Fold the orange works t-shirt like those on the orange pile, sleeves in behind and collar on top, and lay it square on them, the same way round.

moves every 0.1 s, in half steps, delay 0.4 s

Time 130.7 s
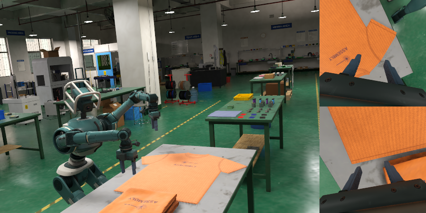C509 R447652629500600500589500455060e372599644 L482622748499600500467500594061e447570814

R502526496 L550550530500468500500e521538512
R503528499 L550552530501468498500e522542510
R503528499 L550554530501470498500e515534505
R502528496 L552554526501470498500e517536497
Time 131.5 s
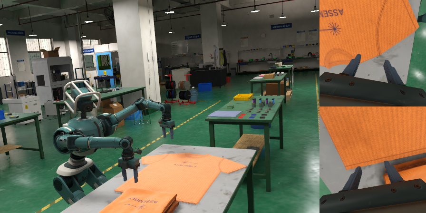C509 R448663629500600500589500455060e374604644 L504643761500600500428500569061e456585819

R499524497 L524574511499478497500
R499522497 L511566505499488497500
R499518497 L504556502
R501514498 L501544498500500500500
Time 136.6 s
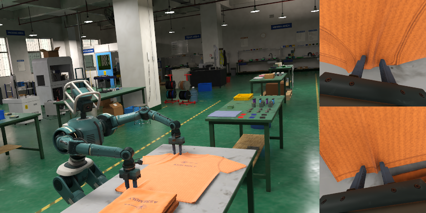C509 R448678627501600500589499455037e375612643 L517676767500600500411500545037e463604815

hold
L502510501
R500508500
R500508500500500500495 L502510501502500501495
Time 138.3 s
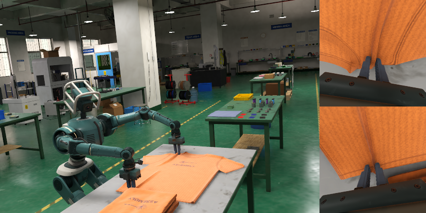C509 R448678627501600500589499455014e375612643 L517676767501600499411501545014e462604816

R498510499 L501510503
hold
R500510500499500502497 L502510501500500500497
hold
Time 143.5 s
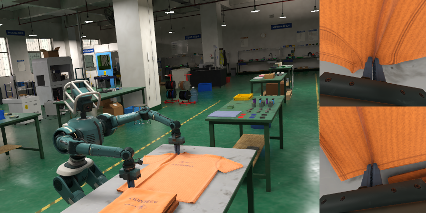C509 R448678627501600500589499455003e375612643 L517676767500600499411500545005e463604816

hold
hold
hold
hold
R499508497
hold
hold
hold
R501510498
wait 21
L503502499500500500500
hold
hold
L500502500500500500495
L501502498
hold
hold
hold
hold
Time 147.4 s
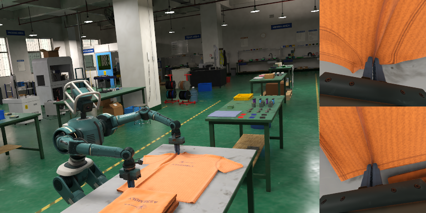C509 R448678627500600500589500455003e375612643 L517675766500600499411501545004e463604816

L500502500500500500510
L500502500500500500507
hold
L503502499
L503502499500500500497
hold
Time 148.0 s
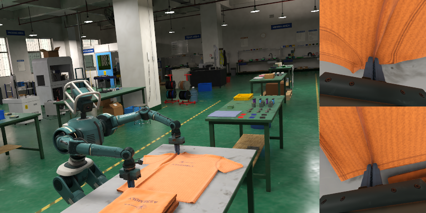C509 R448678627500600500589500455003e375612643 L517675766500600499411501545005e463604816

L500502500502500501505
hold
hold
hold
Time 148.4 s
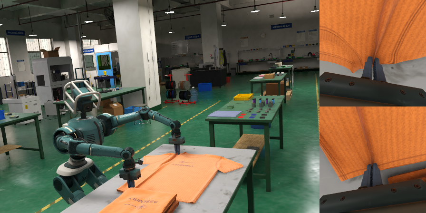C509 R448678627500600500589500455003e375612643 L517675766500600499411501545005e463604816

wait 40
L501502498500500500495
L501502498500500500495
hold
hold
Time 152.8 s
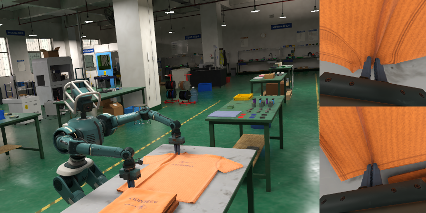C509 R448678627500600500589500455003e375612643 L517675766500600499411500545010e463604815

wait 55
L502504501
L502504501502500501500
hold
hold
R499508497 L501502498
R499500497e498494499 L501494498e500492500
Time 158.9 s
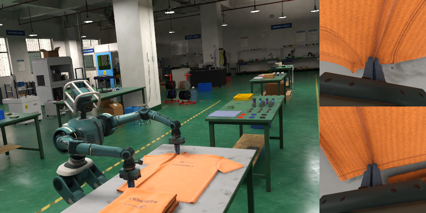C509 R448678627500600500589500455003e375612643 L517675766500600499411500545003e463604815

R501486498e498480499 L502480501e500476500
R500468500e500462500 L502462501e500460500
R500450500e498450499 L500448500e499450502
R500440500e498446499 L500440500e499446502
R498442499e498448499 L500444500e499448502
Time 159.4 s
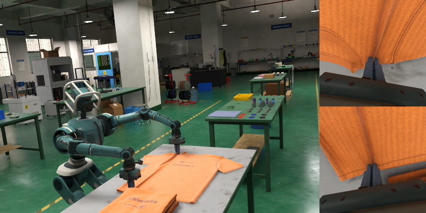C509 R448677627500600500589500455003e375611643 L517675766500600500411500545003e463604815

R500446500e500450500 L500448500e499450502
R500452500e500452500 L500452500e500452500
R500456500e500454500 L500456500e500454500
R500462500e500458500 L500462500e500458500
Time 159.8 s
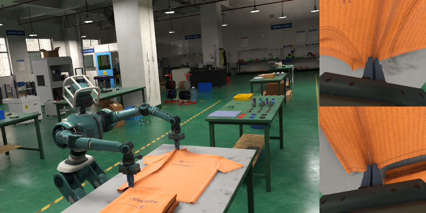C509 R448668627500600500589500455003e375602643 L517665766500600500411500545003e463594815

R500474500e500464500 L500474500e500464500
R500488500 L500488500
hold
hold
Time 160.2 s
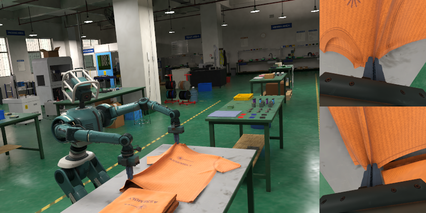C509 R448657627500600500589500455003e375592643 L517654766500600500411500545003e463584815

hold
L499498502
hold
hold
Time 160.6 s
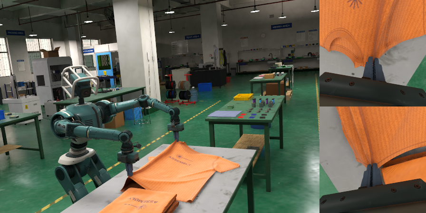C509 R448654627500600500589500455003e375587643 L517651766500600500411500545003e463579815

hold
hold
hold
hold
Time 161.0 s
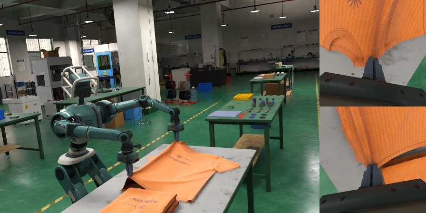C509 R448654627500600500589500455003e375587643 L517651766500600500411500545003e463579815

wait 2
R502510505
R506520511
R509530519
R511536520
R511540520
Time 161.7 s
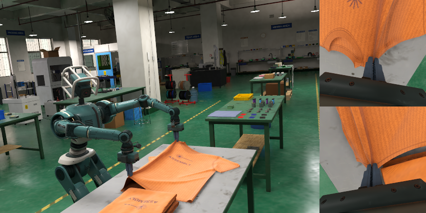C509 R448654627500600500589500455003e375587643 L517651766500600500411500545003e463579815

R509542515
R506544511
R505544509
R504544506
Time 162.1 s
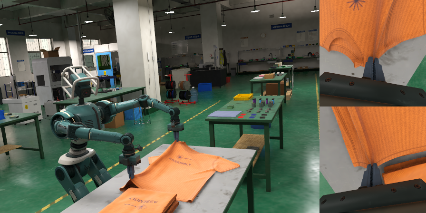C509 R450659631500600500589500455003e377590644 L517651766500600500411500545003e463579815

R503544503
R502536501
R502528501
R500516500
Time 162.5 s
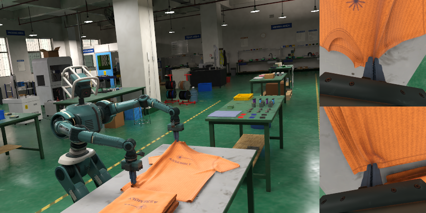C509 R451669633500600500589500455003e379594646 L517651766500600500411500545003e463579815

R499506502500500500540
R500502500500500500540
R498502499500500500540
R498502499500500500536
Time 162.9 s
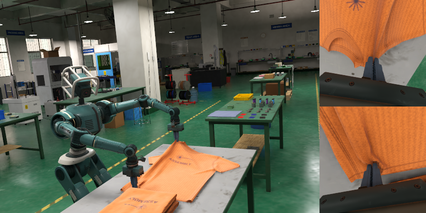C509 R452676634500600500589500455003e381598647 L517651766500600500411500545003e463579815

hold
hold
hold
hold
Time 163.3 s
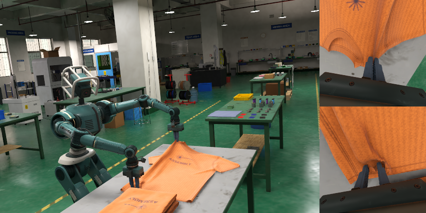C509 R452677634501600500589500455028e381599647 L517651766500600500411500545003e463579815

R499500502
R499494502
R500486500500502500500
R501476498500504500500
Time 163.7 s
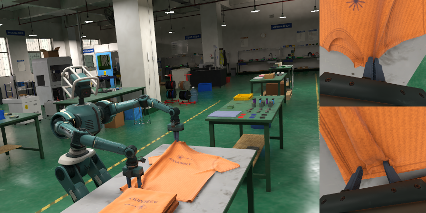C509 R451677634501600500589500455054e381599647 L517651766500600500411500545003e463579815

R502468501
R500466500500502500500
R500470500500504500500
R500480500500510500500
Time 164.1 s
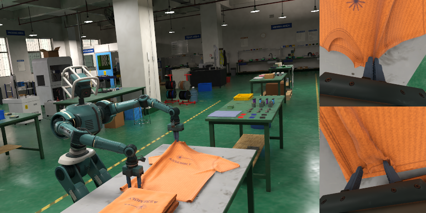C509 R451675634500600500589500454055e380598647 L517651766500600500411500545003e463579815

R500486500500516500500
R500490500500526500500
R500492500500534500500
R500496500500538500500
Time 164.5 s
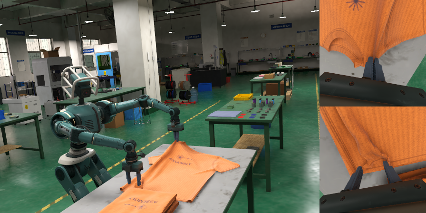C509 R451669634500600500588500452055e379595646 L517651766500600500411500545003e463579815

R498496499500538500500
R498494499500538500500
R498494499500538500500
R498496499500538500500
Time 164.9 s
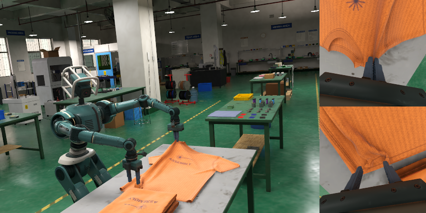C509 R452667634500600500576500435055e379593646 L517651766500600500411500545003e463579815

R499496497500538500500
R499496497500538500500
R499496497500538500500
R498496499500538500500e502490501 Le500502500
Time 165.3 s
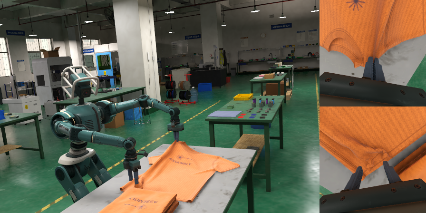C509 R451666634500600500555500416055e379593645 L517651766500600500411500545003e463579815

R499496497500538500500
R498496499500538500500
R497498497500538500500
R497498497500538500500
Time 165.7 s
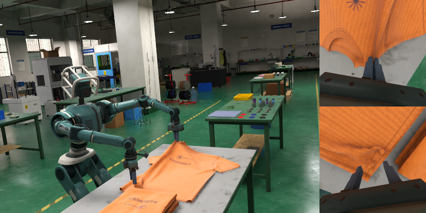C509 R451665633500600500529500404055e378592645 L517651766500600500411500545003e463579815

R497498497500538500500
R497498497500538500500
R497500497500538500500
R497500497500538500500
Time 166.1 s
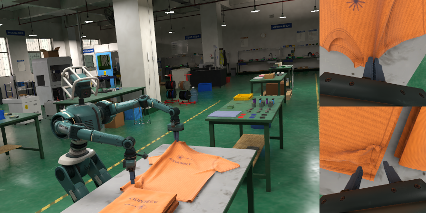C509 R450664633500600500501500400055e378591645 L517651766500600500411500545003e463580815

R497500497500536500500
R499500497500530500500
R499500497500522500500
hold
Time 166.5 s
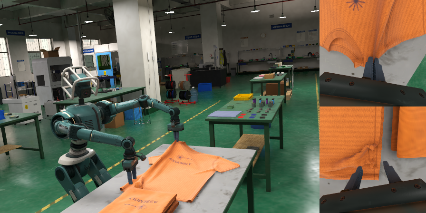C509 R450664632500600500473500404055e378590645 L517651766500600500411500545003e463580815

R500500500500504500500
hold
hold
R504504506500498500510
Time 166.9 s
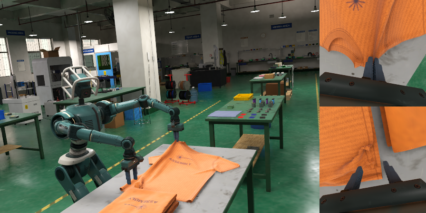C509 R450664631501600500455500411055e377590645 L517651766500600500411500545003e463580815

R508510510
R512516512
R514520513499500502500
R511522509
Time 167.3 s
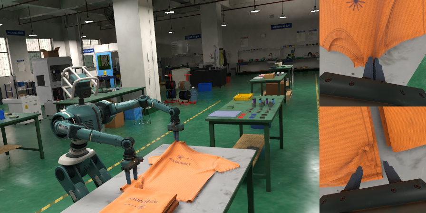C509 R450664631501600500454500411055e377590645 L517651766500600500411500545003e463580815

R507524508
R503526503
R502526501
R502524501
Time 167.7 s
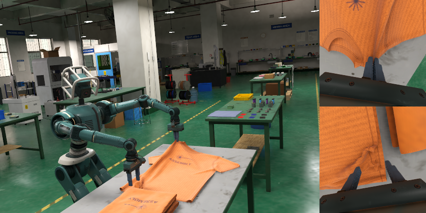C509 R452668634500600500455500411065e380592646 L517651766500600500411500545003e463580815

R501520503500498500500
R500510500
hold
hold
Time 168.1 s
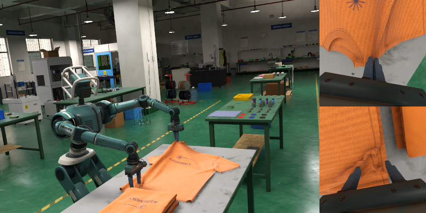C509 R453673635500600500455500411065e382595648 L517651766500600500411500545003e463580815

R500500500
hold
R500502500
R500504500
R500506500
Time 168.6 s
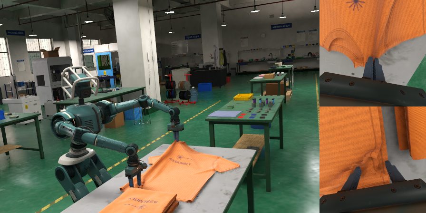C509 R453675635500600500456500410065e382597648 L517651766500600500411500545003e463580815

R500508500
R500508500
R500508500
R500506500
R500506500
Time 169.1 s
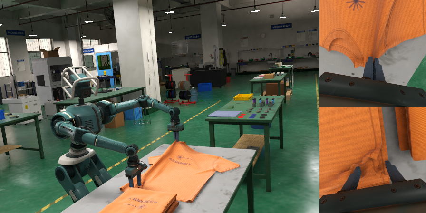C509 R453676635500600500456500410065e383597648 L517651766500600500411500545003e463580815

R500508500
hold
hold
hold
hold
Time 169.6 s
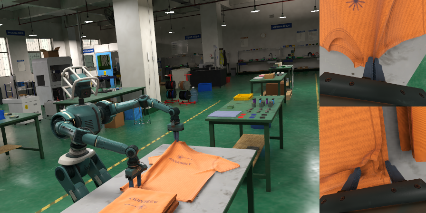C509 R453677635500600500456500410064e383598649 L517651766500600500411500545003e463580815

R500508500
hold
hold
R500508500500500500500
R500508500503500499500
hold
R500508500503500499500
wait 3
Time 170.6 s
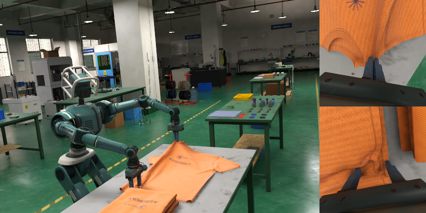C509 R453678635500600502456502410064e383598649 L517651766500600500411500545003e463580815

hold
hold
R500510500
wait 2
R499508502501500498495
R501508503
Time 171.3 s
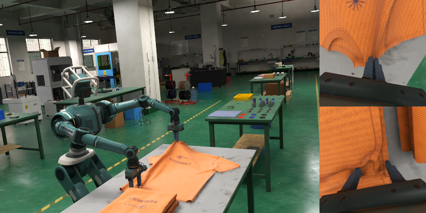C509 R453678635501600503456503410064e383599649 L517651766500600500411500545003e463580815

R501510503503500499494
hold
R500508504502500501495
R502508505503500499500
R502508505503500499495
hold
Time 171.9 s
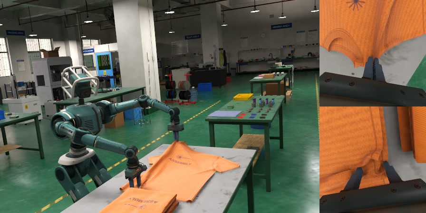C509 R453678635502600503455503411055e382599648 L517651766500600500411500545003e463580815

R502510505503500499495
R501508507
R501508507503500499495
R501510507
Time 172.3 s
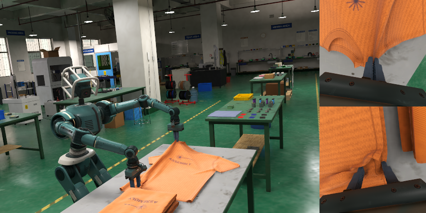C509 R453678635502600504455504411046e382599648 L517651766500600500411500545003e463580815

R502510505504498500495
R501508507
R501508507503500499494
R501510507503500499500
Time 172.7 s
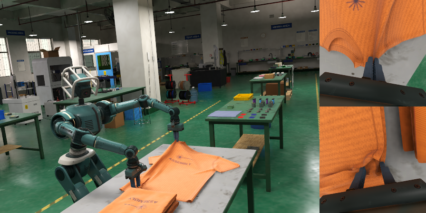C509 R453678636502600504455505411038e382599648 L517651766500600500411500545003e463580815

R502510505503500499495
hold
R501508507503498499495
hold
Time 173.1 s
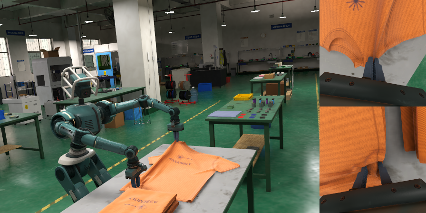C509 R454678636503600505455506411028e382599648 L517651766500600500411500545003e463580815

R501510507503500499495
hold
R502508505502500501492
R502508505502500501493
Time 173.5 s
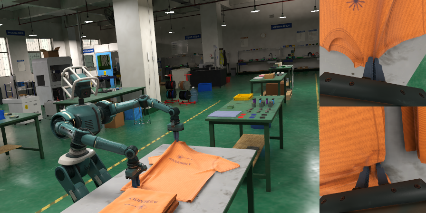C509 R454678636503600506455507411019e382599648 L517651766500600500411500545003e463580815

R500510504502500501495
hold
hold
hold
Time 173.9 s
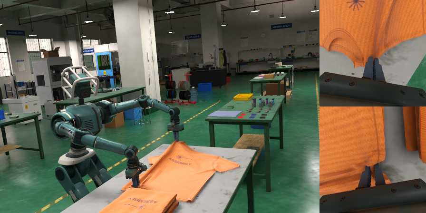C509 R454678637504600506455507411007e382599648 L517651766500600500411500545003e463580815

hold
R497508501
hold
R497510501
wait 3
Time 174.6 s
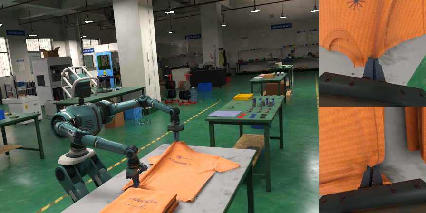C509 R455678637504600507455508411004e382599648 L517651766500600500411500545003e463580815

R497498501 L502498501
R497484503500500500500 L502494501
R497462503498500499500 L501488503499500497500
R498444505 L500484504
R495432506499500497500 L499478506497500497500
R495430506499500497500 L497474507
R492428507497500497500 L497470507499500497500
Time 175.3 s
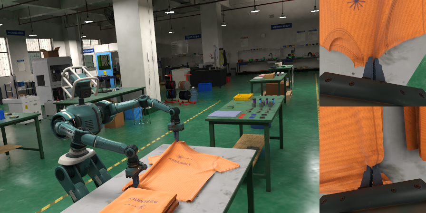C509 R454675638504600507455508411004e382598648 L517650766500600500411500545003e463580815

R493428510 L497468507500500496500
R491428509498500499500 L496466509
R490430508499500497500 L495464511497500497500e492474518
R487430509498500495500 L493460510496500494500
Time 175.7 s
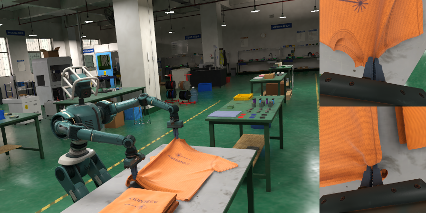C509 R453661639506600506455508411004e378591645 L517645768502600498411503545003e462577818

R486430511500498491500 L491456511497500492500
R484428515501498489500 L487450514497500492500
R482428516501500489500 L484446515495500491500
R477430516498500490500 L482440516495500491500
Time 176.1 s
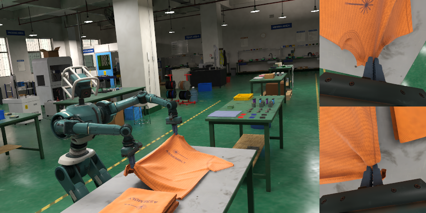C509 R452646641508600504455507411004e373583642 L516638770505600497411506545003e460573822

R476430518498498490500e459468492 L478438519495500491500
R476434518500498491500e463472494 L478436519494500493500
R477438516502500492500e465478495 L478438519496500494500
R481452513502500492500e471484496 L483450514498500495500
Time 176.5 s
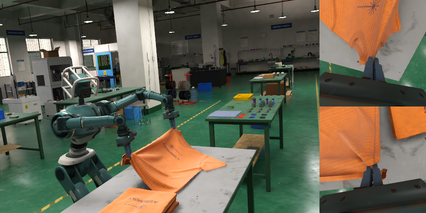C509 R448631644516599504457510411004e365577640 L513627772512599494412513545003e457567830

R485466509 L489464510498500495500
R493482506499500497500 L495482506
hold
L500500500
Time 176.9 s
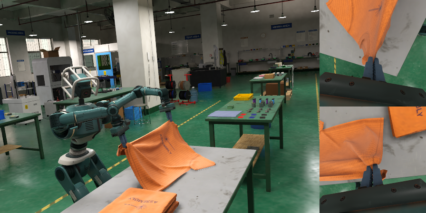C509 R443617647523597503458513410004e357571638 L509614776517598491412519544003e452563839

hold
hold
hold
hold
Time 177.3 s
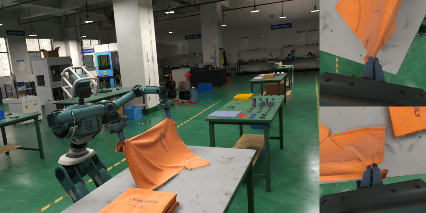C509 R442614648525597503458514410004e354570638 L508611777519598490413521544003e451562841

L500498500
hold
hold
hold
